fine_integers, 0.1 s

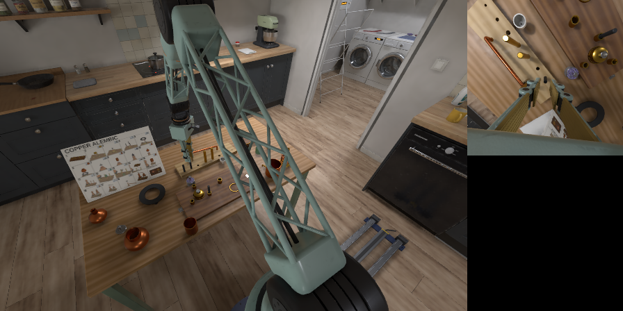R 881 -66 127, 0 0 -100, -71 71 0, 28. Base. Camera 50 165 898, 61 -40 -68, -54 -84 0
88068,-6642,12682,12033,-29017,-13,2794,0,0,0

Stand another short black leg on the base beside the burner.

88044,-6647,12477,12040,-29041,3,2794,2,15,-1
